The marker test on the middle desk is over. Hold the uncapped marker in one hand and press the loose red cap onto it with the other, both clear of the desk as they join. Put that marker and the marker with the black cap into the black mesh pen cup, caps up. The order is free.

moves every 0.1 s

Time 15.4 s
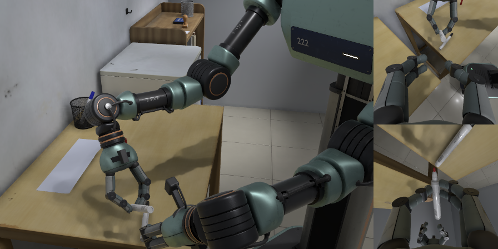C529 R470652416532583455582500558011t500486645i512513646m488514646e517602491 L490634382458567561582500557034t500527646i512475647m488475647e581597392

R511499456
R512499471499501499500
R509499486
hold
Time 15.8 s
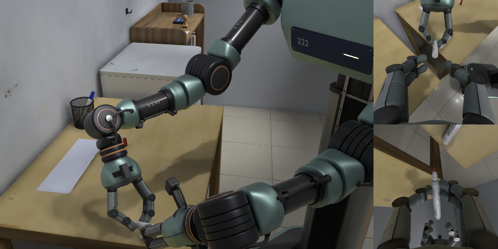C529 R474652405533582453583499556011t500486645i512513646m488514646e516595483 L490634382458567561582500557034t500527646i512475647m488475647e581597392

hold
hold
hold
hold
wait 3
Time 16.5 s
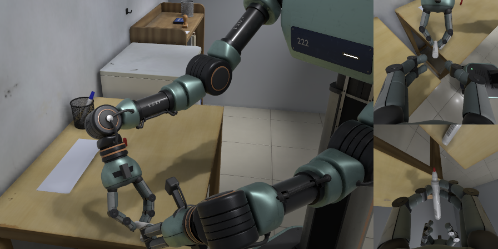C529 R474652405533582453583499556011t500486645i512513646m488514646e516595483 L490634382458567561582500557034t500527646i512475647m488475647e581597392

L496506508502500502500
L491514515504500503500
L487520521506500504500
L486520522507499505500t500499500i500501500m500501500
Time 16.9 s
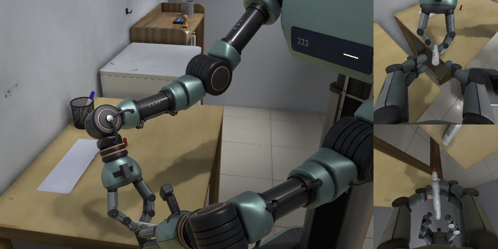C529 R474652405533582453583499556011t500486645i512513646m488514646e516595483 L486641388455560566582500557034t500526646i512475647m488475647e579596393

L486519523t500495498i500504499m500504499
R501498501 L487517522502500502500t500497500i500503500m500503500
L489513518500500501500t500494499i500504499m500504499
L492510515t500501500i500499500m500499500
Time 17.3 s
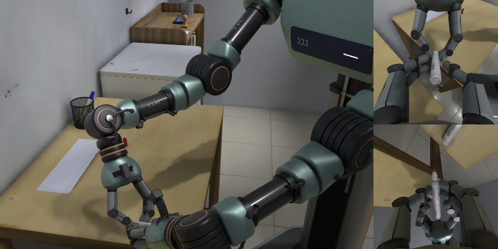C529 R474652405533582453583499556011t500486645i512513646m488514646e516595483 L480647396453557568582500557027t500523645i512478646m488478646e574592395

L497504508t500501500i500499500m500499500
Li500499500m500499500
L502498501
Lt500497500i500503500m500503500
Lt500496500i500504500m500504500
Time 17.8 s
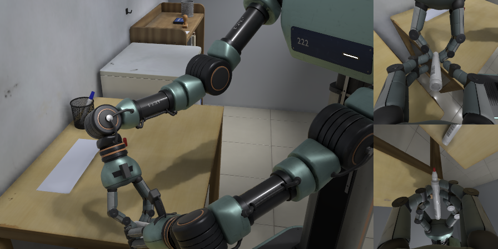C529 R474652405533582453583499556011t500486645i512513646m488514646e516595483 L479649398453557567582500557027t500523645i512478646m488478646e573591396

Lt500496500
Lt500496500i500504500m500504500
Lt500496500i500504500m500504500
Lt500496500i500504500m500504500
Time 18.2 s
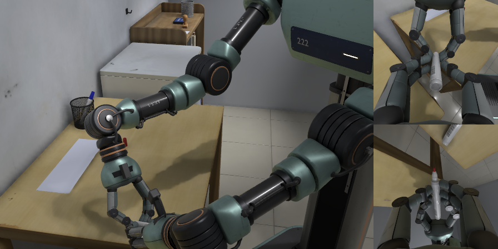C529 R473652405533582453583499556011t500486645i512513646m488514646e516595483 L479649398453557567582500557017t500518645i512483646m488483646e573591396

Lt500496500i500504500m500504500
Lt500496500i500504500m500504500
Lt500501500i500504500m500504500
Li500504500m500504500
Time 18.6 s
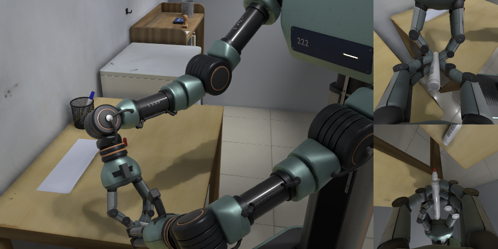C529 R473652405533582453583499556011t500486645i512513646m488513646e516595483 L479649398453557567582500557010t500515645i512487646m488487646e573591396

Li500504500m500504500
Li500505500m500504500
Li500499500m500504500
Li500499500m500504500
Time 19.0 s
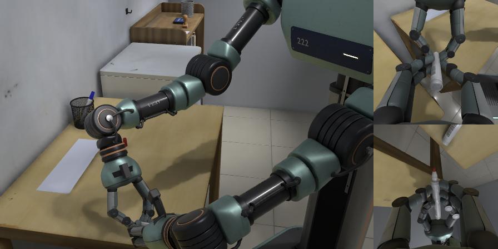C529 R474652405533582453583499556011t500486645i512513646m488514646e516595483 L479649397453557567582500557009t500517645i512489647m488492647e573591396

Lt500499500i500502500m500500499
Lt500494498i500506498m500503498
Lt500492497i500508497m500505497
Lt500491497i500508497m500506498
